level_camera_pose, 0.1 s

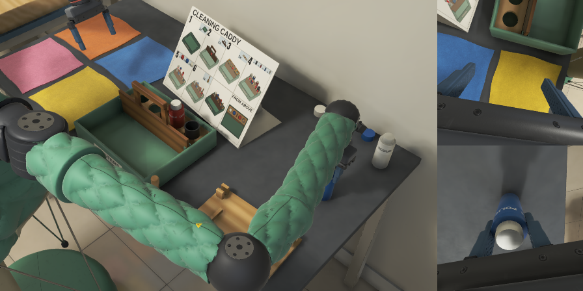R 297 1025 871, 0 100 0, 71 0 -70, 47. L -397 904 1342, 29 92 -28, -68 0 -73, 110. Base. Camera 1929, 0 72 69, 100 0 0
R574756468500600500571500430047 L401726586529592472432500427110 B500500500

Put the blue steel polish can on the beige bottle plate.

R574754468500600500571500430037
